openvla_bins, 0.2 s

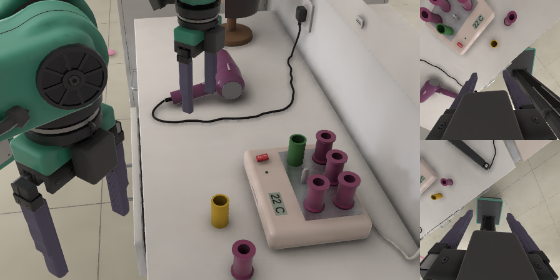R -121 93 470, 0 78 63, -53 53 -66, 80. L -19 -77 812, 0 78 63, -53 53 -66, 60. Camera 721, 0 -78 -63

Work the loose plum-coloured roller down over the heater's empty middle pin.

128 128 128 128 128 128 255 139 157 122 128 129 129 191
